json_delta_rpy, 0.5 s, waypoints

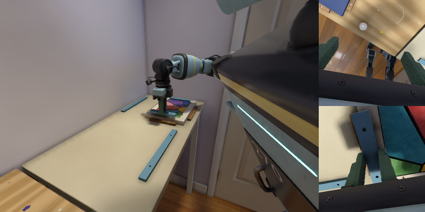R 350 -436 56, 0 1 -100, -34 -94 -1, 23. L 523 207 272, 0 0 -100, 0 -100 0, 110. Base. Camera 306 192 336, 9 -92 -37, -100 -9 -1

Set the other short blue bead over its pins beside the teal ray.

{"right": {"position": {"x": -5.4, "y": -8.9, "z": -0.9}, "grip": 0.15}, "left": {"position": {"x": -0.1, "y": 0.2, "z": 0.1}}, "base": {"forward": -0.1, "left": 0.2, "turn_left": 0.0}}
